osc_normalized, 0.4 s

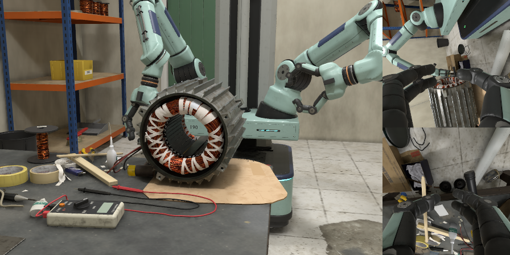R 550 -302 60, 20 -18 -96, 29 95 -11, 26, tips 0 -25 176, 15 24 178, -15 23 179. L 500 208 218, -34 -88 -34, 15 31 -94, 42, tips 0 33 159, 15 -31 160, -15 -32 160. Camera 1899 170 390, -96 -20 -21, -21 98 0

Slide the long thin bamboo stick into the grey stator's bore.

[-0.067, -0.324, -0.051, -0.001, 0.001, -0.013, 0.66, 0.000, 0.000, 0.000, 0.000, 0.000, 0.000, 0.000, 0.000, 0.000, 0.000, 0.000, 0.000, 0.000, 0.000, 0.000, 0.45, 0.000, 0.000, 0.000, 0.000, 0.000, 0.000, 0.000, 0.000, 0.000]
